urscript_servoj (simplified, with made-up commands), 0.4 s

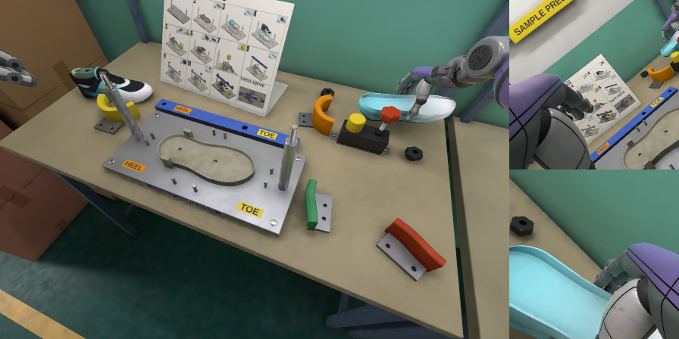R joints 102 51 -85 53 89 -41 5, 672 -402 83, 2 9 -100, 100 -2 2, 71, tips 15 2 125, 21 86 125, 4 90 125, -13 92 121. L joints 118 113 -75 133 117 -48 -19, 370 309 313, 28 -20 -94, -77 54 -34, 96, tips 15 12 123, 21 -106 124, 4 -106 125, -13 -107 122. Torso joints 424. Base. Head 0 54. Camera 162 0 495, 58 0 -81, 0 -100 0
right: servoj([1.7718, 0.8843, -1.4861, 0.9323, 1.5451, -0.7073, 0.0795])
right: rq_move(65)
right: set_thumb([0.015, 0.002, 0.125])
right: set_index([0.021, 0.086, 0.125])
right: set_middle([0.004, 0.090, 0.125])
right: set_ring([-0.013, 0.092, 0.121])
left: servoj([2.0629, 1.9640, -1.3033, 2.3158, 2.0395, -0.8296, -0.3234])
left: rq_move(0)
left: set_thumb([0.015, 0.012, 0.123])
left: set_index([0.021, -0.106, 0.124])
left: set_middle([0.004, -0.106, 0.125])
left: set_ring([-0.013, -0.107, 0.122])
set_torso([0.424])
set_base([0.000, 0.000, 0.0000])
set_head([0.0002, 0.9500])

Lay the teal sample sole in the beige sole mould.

right: servoj([1.9442, 0.9691, -1.5622, 1.2315, 1.3761, -0.8367, 0.4160])
right: rq_move(105)
right: set_thumb([0.015, 0.015, 0.125])
right: set_index([0.021, 0.079, 0.125])
right: set_middle([0.004, 0.084, 0.124])
right: set_ring([-0.013, 0.090, 0.121])
left: servoj([2.0654, 1.9639, -1.2987, 2.3144, 2.0422, -0.8335, -0.3225])
set_torso([0.422])
set_base([0.000, 0.000, 0.0001])
